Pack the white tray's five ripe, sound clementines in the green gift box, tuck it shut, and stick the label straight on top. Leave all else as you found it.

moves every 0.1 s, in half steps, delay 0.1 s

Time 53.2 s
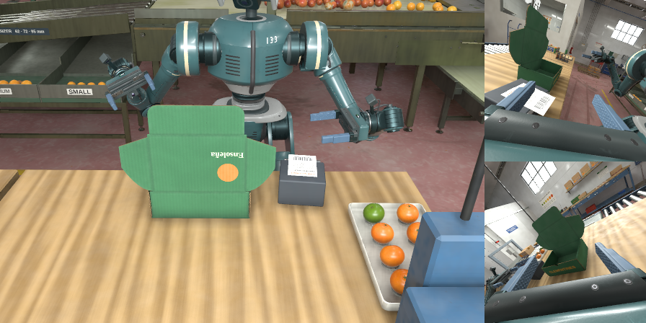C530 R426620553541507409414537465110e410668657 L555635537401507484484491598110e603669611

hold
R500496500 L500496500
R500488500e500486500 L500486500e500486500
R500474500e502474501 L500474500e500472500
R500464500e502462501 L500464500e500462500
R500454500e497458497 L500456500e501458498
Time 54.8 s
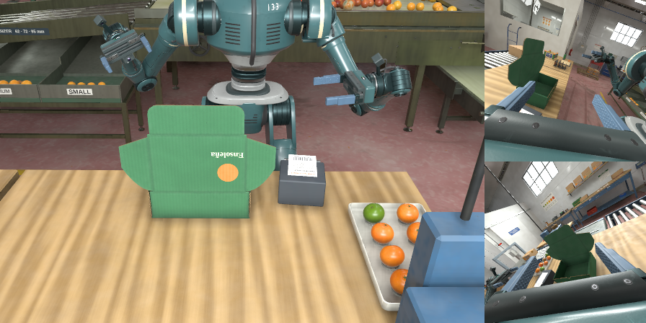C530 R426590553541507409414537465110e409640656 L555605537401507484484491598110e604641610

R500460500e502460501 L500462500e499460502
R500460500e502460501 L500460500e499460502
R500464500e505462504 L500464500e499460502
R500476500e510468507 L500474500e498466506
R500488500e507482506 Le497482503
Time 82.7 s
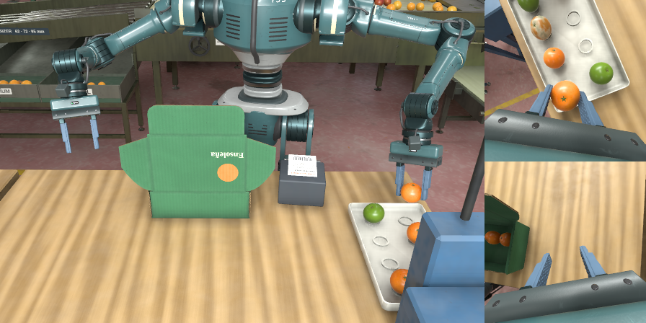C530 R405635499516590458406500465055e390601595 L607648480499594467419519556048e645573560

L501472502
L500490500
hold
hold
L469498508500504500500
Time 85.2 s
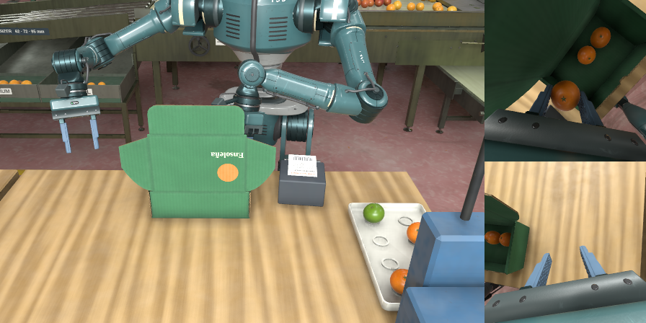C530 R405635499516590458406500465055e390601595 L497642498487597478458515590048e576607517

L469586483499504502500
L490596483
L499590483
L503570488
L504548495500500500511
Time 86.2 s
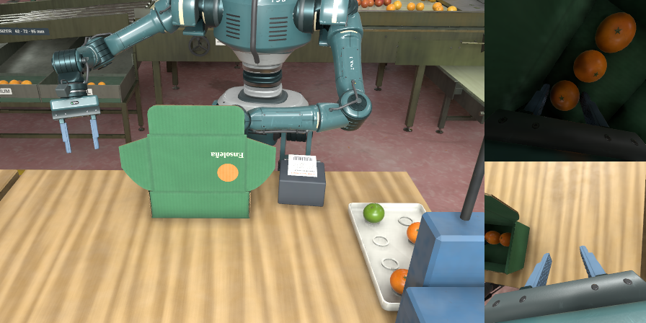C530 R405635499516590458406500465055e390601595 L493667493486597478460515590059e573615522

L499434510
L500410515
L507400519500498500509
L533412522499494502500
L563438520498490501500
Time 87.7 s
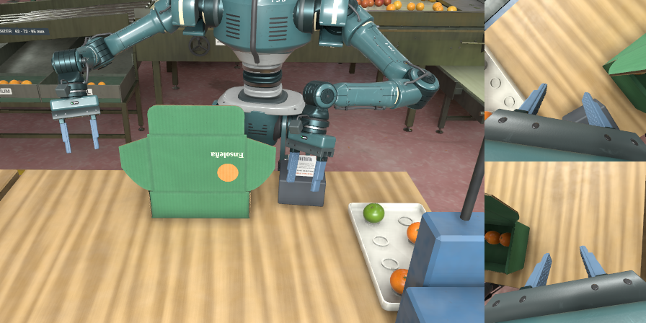C530 R405635499516590458406500465055e390601595 L545646474485593466432515572068e617601530

L580508425495484505500
L580506423496482505500
L581506421496482505500
L580506423495484505500
L582506423495484503500
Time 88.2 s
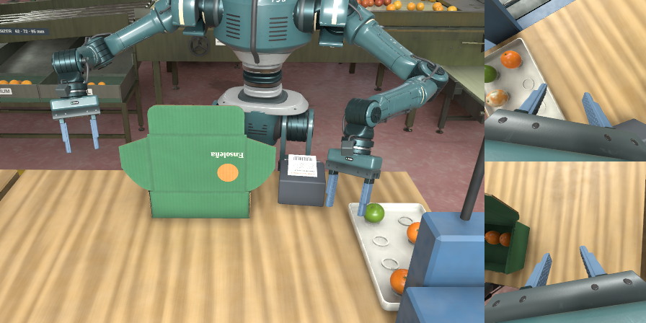C530 R405635499516590458406500465055e390601595 L567648453486591460421514559068e622598533

L580506423495484503500
L578506424496484505500
L577506426496484505500
L563504441495488503500
L543504458496492501500
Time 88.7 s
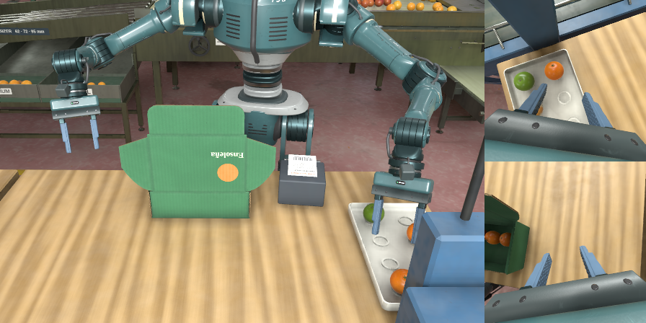C530 R405635499516590458406500465055e390601595 L588649433489589456413512547068e618597529

L523500477498496501500
L506500493
hold
hold
hold
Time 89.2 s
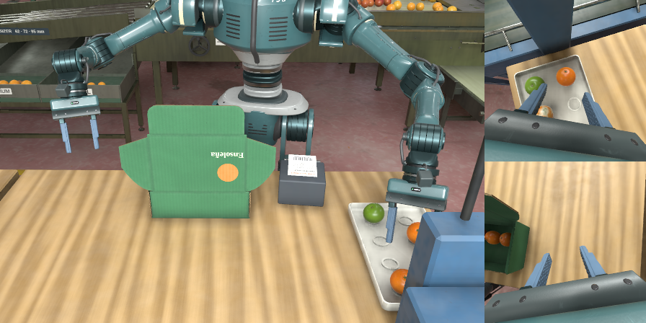C530 R405635499516590458406500465055e390601595 L591649430489588455412512545068e617597528

L494522486
L490546470500500500497
L487560459
L487564457
L491556466500500500497
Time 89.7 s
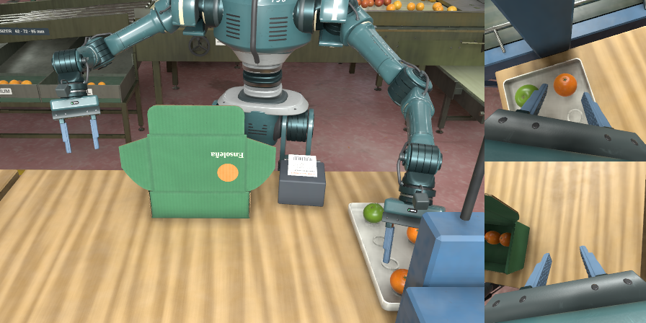C530 R405635499516590458406500465055e390601595 L588661422488589455412511545065e604600521

L494542476
L498520487
hold
hold
L502500501499498498497
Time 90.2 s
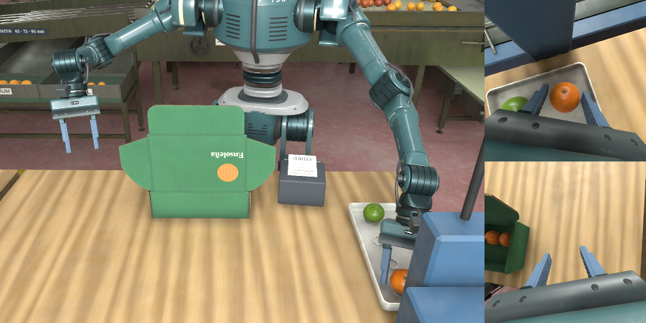C530 R405635499516590458406500465055e390601595 L587667419488589455412511545062e595600517

hold
L500500500500500500497
hold
L500500500500500500497
hold
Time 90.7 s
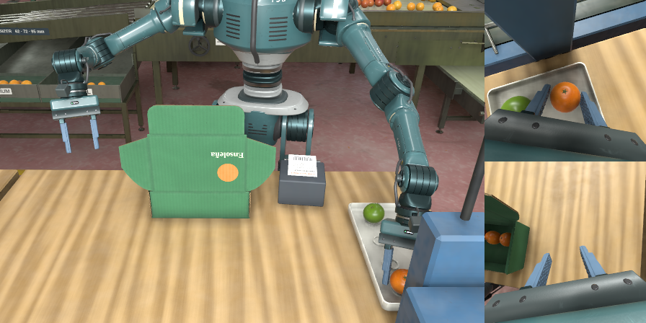C530 R405635499516590458406500465055e390601595 L587667419489588455411512545053e595600517

L500500500500500500497
hold
L500500500500500500497
hold
L499494502
L501470504500500500497
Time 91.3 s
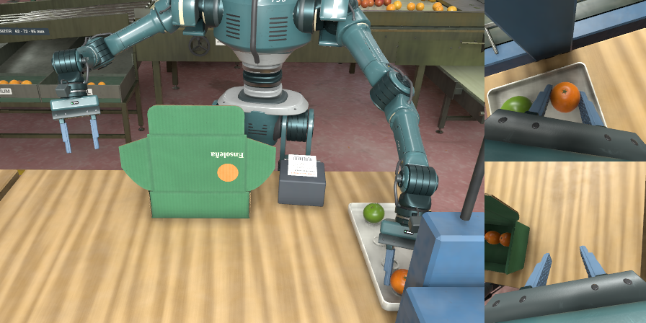C530 R405635499516590458406500465055e390601595 L587667419489588455411512545049e596600517

L504442509
L503418511
L502408513
L501422511
L502446507
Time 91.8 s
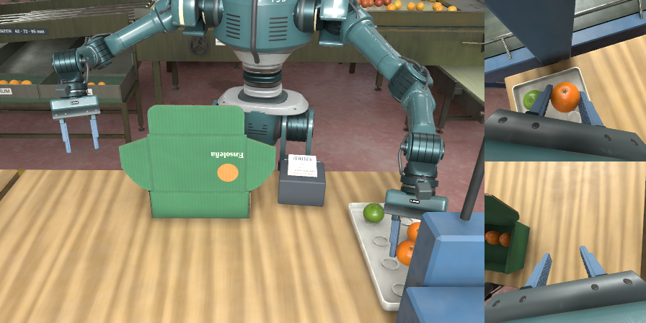C530 R405635499516590458406500465055e390601595 L588647422490588454411513545048e609595521

L501472502
hold
hold
hold
hold
L478498527502496501500
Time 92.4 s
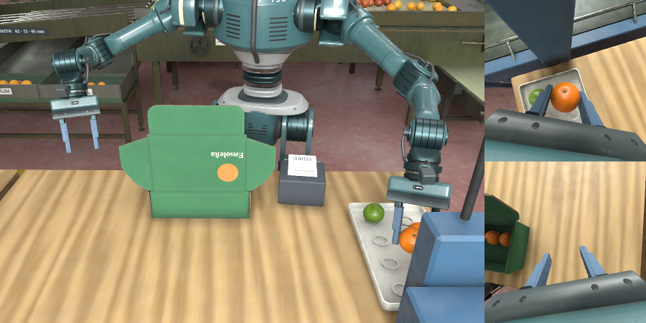C530 R405635499516590458406500465055e390601595 L588643423489588455412512545048e610594521

L457498556504492501500
L444498573503490503500e534518533
L437496582503490503500
L434498587506490502500
L434498587506488502500
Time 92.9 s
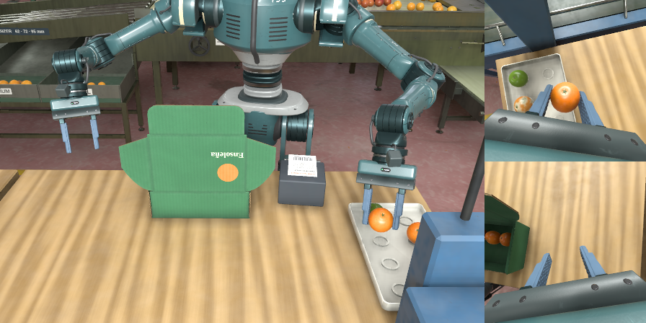C530 R405635499516590458406500465055e390601595 L575642440491589456408510538048e617597528

L431498589505488504500
L432496587505488504500
L432496587506488502500
L432496587506490502500
L429498588506490502500
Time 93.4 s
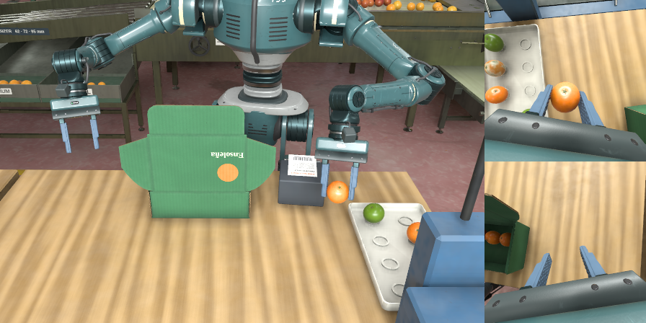C530 R405635499516590458406500465055e390601595 L554641466494591460404506527048e618601531

L432496587506488502500
L428496586505488504500
L429496582505488504500
L422496576506488502500
L416496570506488502500e431510464
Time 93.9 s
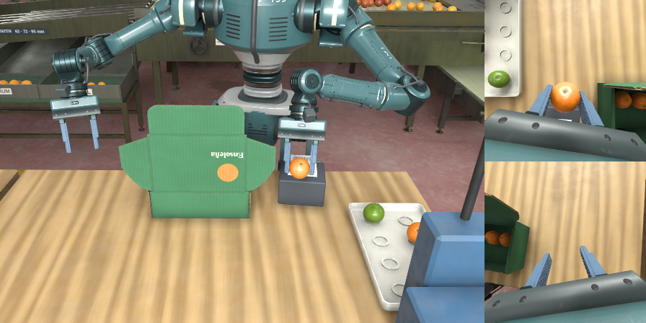C530 R405635499516590458406500465055e390601595 L534641490497593464401503516048e606609527

L410496560506490502500e427484450
L406494554506488502500e416472445
L403494543505488504500e406466449
L397494533505488504500e399458453
L393494524506488502500e393450459
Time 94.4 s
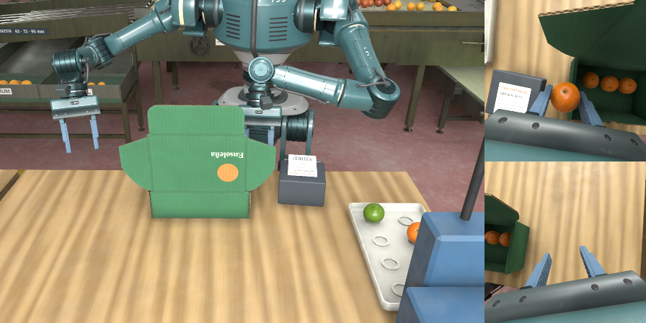C530 R405635499516590459406500465055e390601595 L508639503499595468400500505048e582601514

L391494517506488502500e392446469
L393494511505488504500e393464488
L393496509505490504500
L394506507505490504500
L403522506503490503500
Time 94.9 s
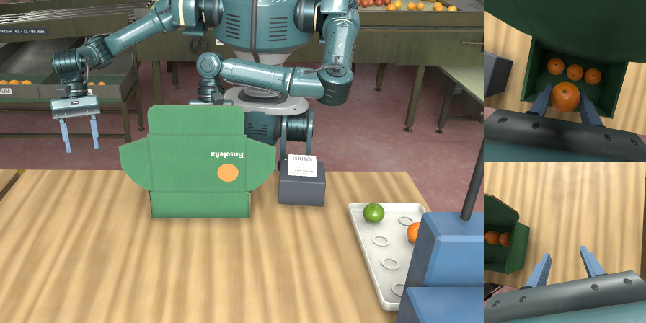C530 R405635499516590458406500465055e390601595 L478639507500596473400499494048e552593513

L428556505501494502500
L460588501501496502500
L484602498
L497596497
L502574499
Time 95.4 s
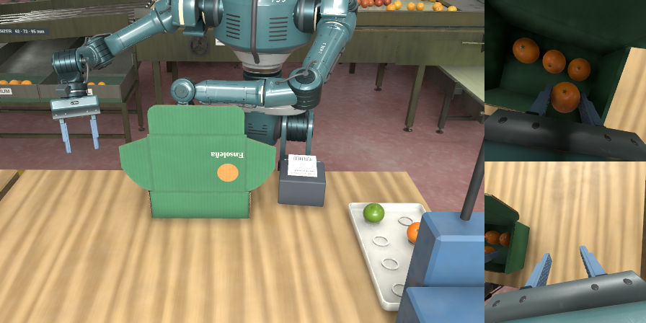C530 R405635499516590458406500465055e390601595 L467660507501597474401498490048e542601520

L502550501499502502511
L500524500
hold
hold
L500494500
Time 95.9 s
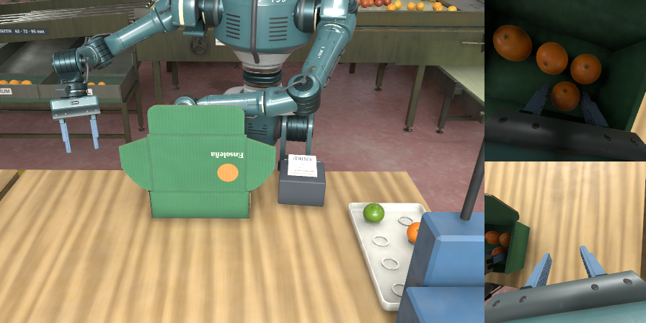C530 R405635499516590458406500465055e390601595 L468667507500597474400497491059e542604521

L500468500
L502434501
L502410501
L508400500501500498509
L533410501501504498500
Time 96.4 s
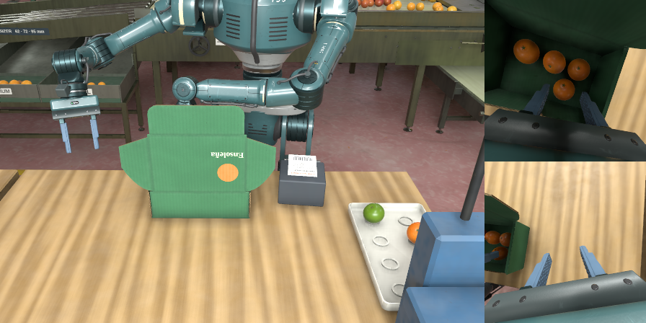C530 R405635499516590458406500465055e390601595 L468649507500597474400497491063e543597517

L563432499499508498500
L590468497499512496500
L604502494500516494500
L609516489500516494500
L608518485497516495500
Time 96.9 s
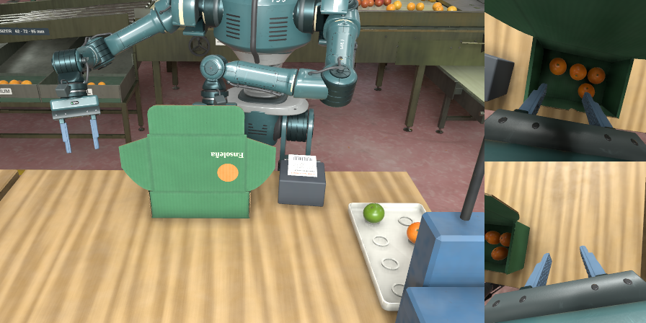C530 R405635499516590458406500465055e390601595 L492641506500596473400501503068e566594510

L608516479497516495500
L605512474500516494500
L605508467500516494500
L604506463499516496500
L600506462499514496500
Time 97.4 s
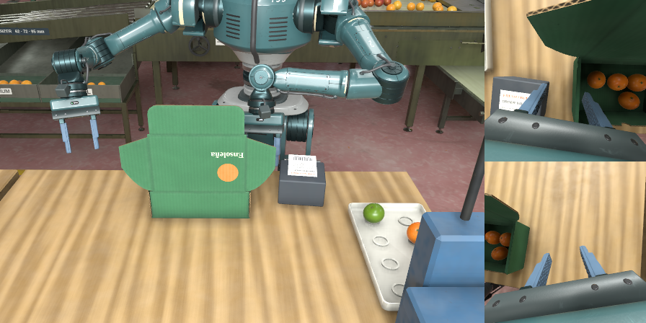C530 R405635499516590458406500465055e390601595 L521644498499596471402505519068e596591513

L600506462500514494500
L600506462497516495500
L603506461497516495500
L602506462499516496500
L601506460499516496500
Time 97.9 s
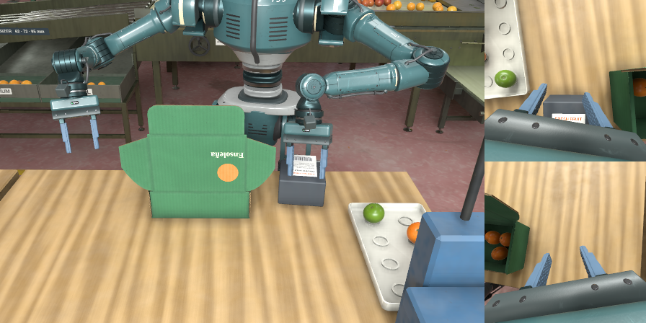C530 R405635499516590458406500465055e390601595 L546645488499595469406509531068e616586523

L600506462497516495500
L600506462497514495500
L601506460497514495500
L601506460499516496500
L603506461499516496500
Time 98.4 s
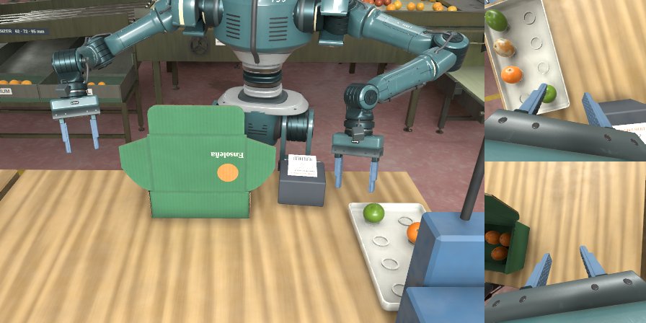C530 R405635499516590458406500465055e390601595 L577647476498594467412514546068e635579540

L600504462497516495500
L600504462497516495500
L598506463497516495500
L580506469499514496500
L558502477499510498500
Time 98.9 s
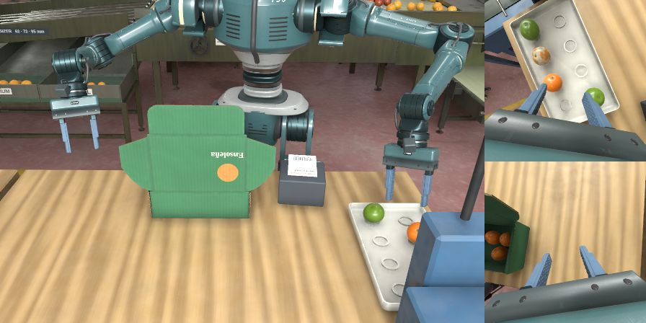C530 R405635499516590458406500465055e390601595 L603648466497594466420519558068e640576547

L528500489
L509500498
Le499492496
hold
hold
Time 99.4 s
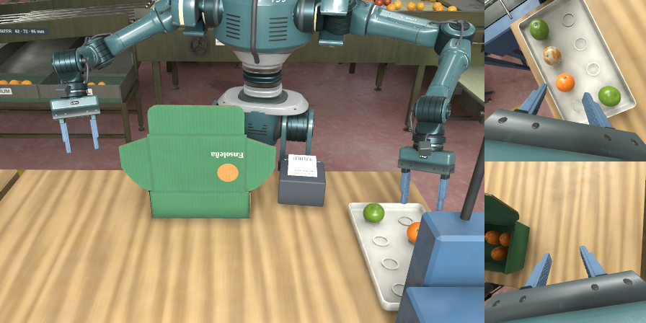C530 R405635499516590458406500465055e390601595 L607648464497594465422520559068e640575548

hold
L502526499
L504550495500500500497
L502566486
L500568479500500500497
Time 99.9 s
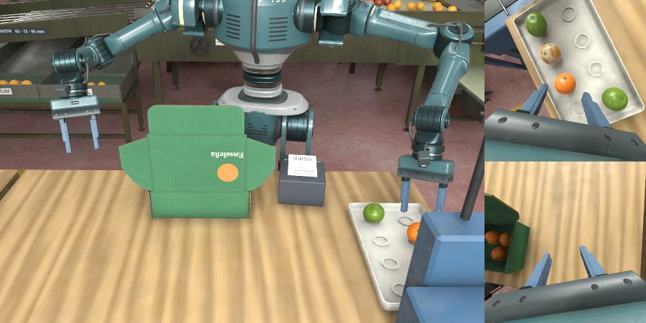C530 R405635499516590458406500465055e390601595 L608657462497594465422519559065e638578545

L499558481
L499540487
L500520494
hold
hold
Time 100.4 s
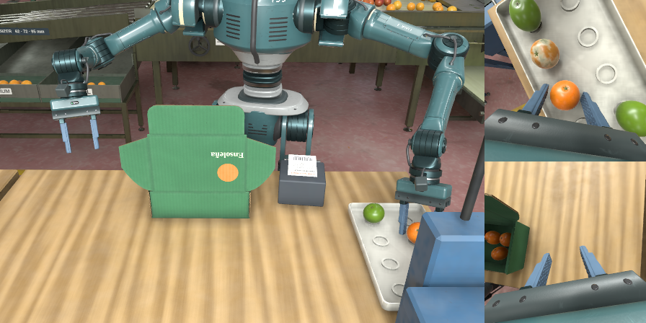C530 R405635499516590458406500465055e390601595 L608667459497594465422519559062e635582540

L500500500500500500497
hold
L500500500500500500497
L500500500500500500497
L500500500500500500497
L500500500500500500497
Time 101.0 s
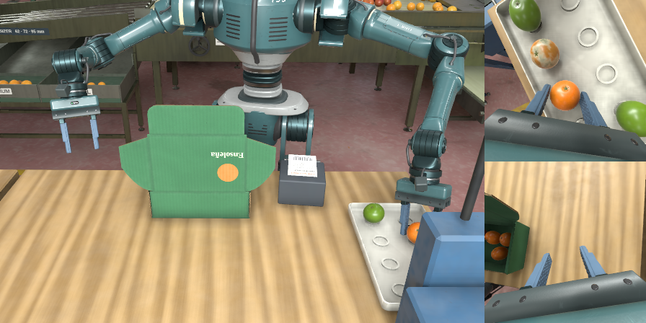C530 R405635499516590458406500465055e390601595 L608667459497594465422519559055e635582540

L500500500500500500497
L500500500500500500497
L500500500500500500497
L500500500500500500497
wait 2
L500498500500500500497
hold
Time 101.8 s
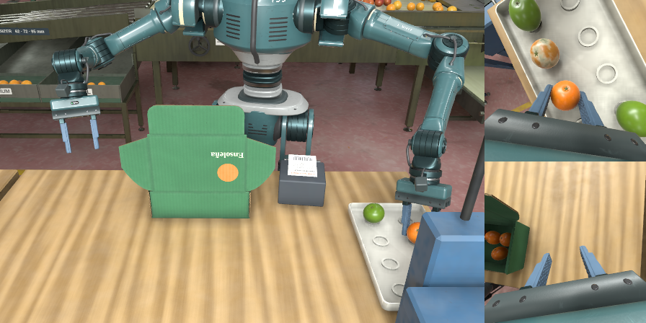C530 R405635499516590458406500465055e390601595 L608667459497594466422519559049e635582540

L500494500
L499468502
L501438504
L502416509
L500408508
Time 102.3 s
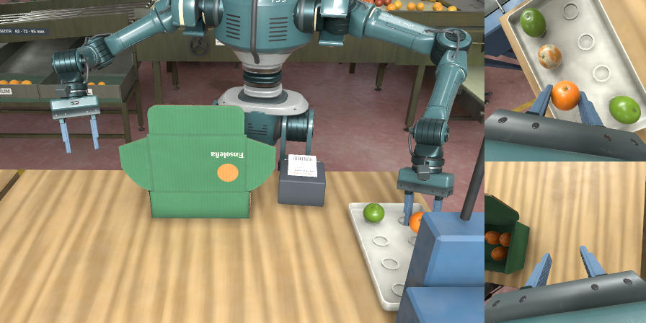C530 R405635499516590458406500465055e390601595 L608655461497594465422519559048e638578544

L500420508
L500444506
L501472502
L500492500
hold
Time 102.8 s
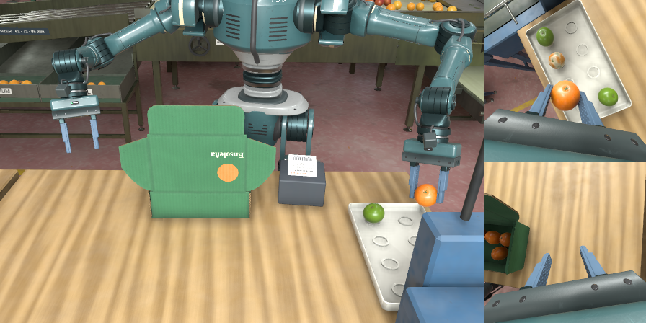C530 R405635499516590458406500465055e390601595 L608642462497594466422519559048e640574547

hold
L471500513500496500500
L439498526500492500500
L417496537501488502500
L407498540503486505500
L401498543503486505500e482506470
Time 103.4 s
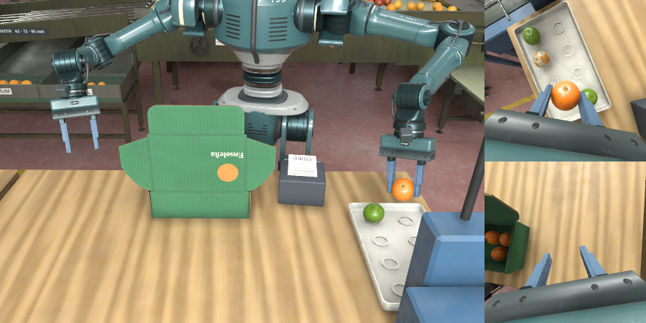C530 R405635499516590458406500465055e390601595 L591642469498594466417517553048e638576545

L401496543501486502500e475506462
L401496543501486502500e472510459
L403498543503486505500
L403498543503488505500
L403498543503488503500
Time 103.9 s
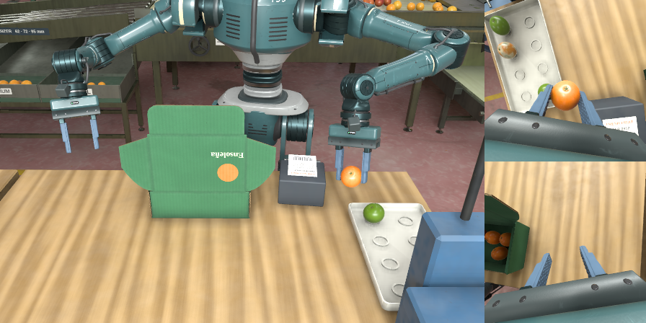C530 R405635499516590458406500465055e390601595 L564641481499595468410513542048e630579533

L401498543503486503500
L401496541503486505500e435518444
L401496541501486504500e428516444
L403496541501486504500
L401496541503486505500
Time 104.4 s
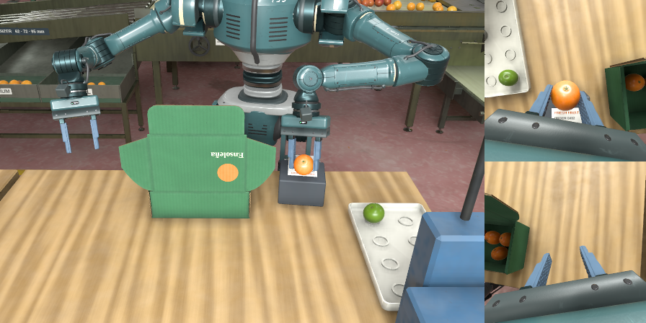C530 R405635499516590459406500465055e390601595 L537640493500595470405509530048e611585519

L398496538503486505500
L399496534503486503500
L398496529501486502500
L396494529501488504500
L399496527503488505500
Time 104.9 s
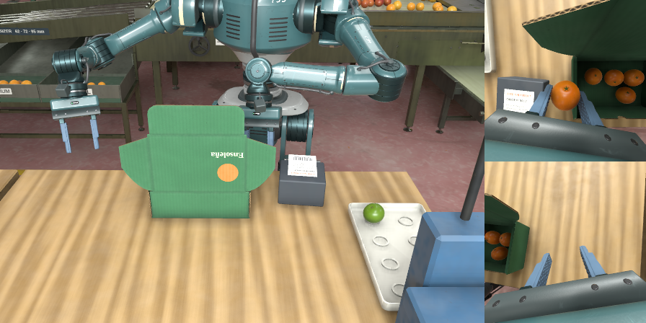C530 R405635499516590459406500465055e390601595 L508639503500596472402505517048e582591510

L399506525503488505500
L407526521501488504500
L435558515501492502500
L464586509501496502500
L489596503499498502500
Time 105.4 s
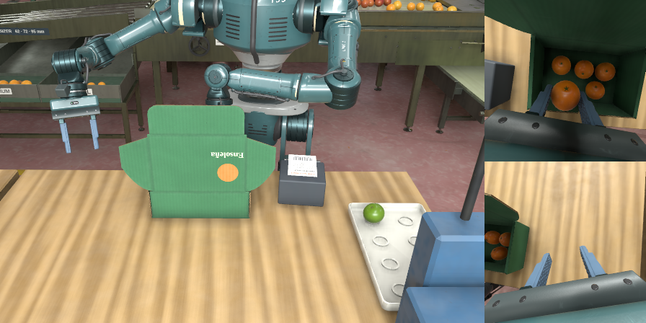C530 R405635499516590458406500465055e390601595 L488651508501597475400503508048e561598512

L498592499
L502572499e501524513
L502548501500500500511e500514508
L500522500e501506504
hold
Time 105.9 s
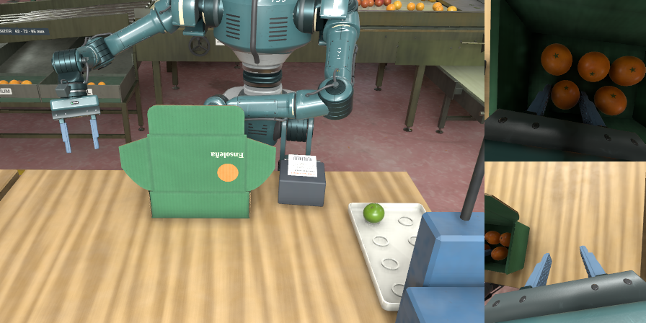C530 R405635499516590458406500465055e390601595 L487668508501597474400503508057e561604515

hold
L502496501
L502476501
L500452500
L501430498
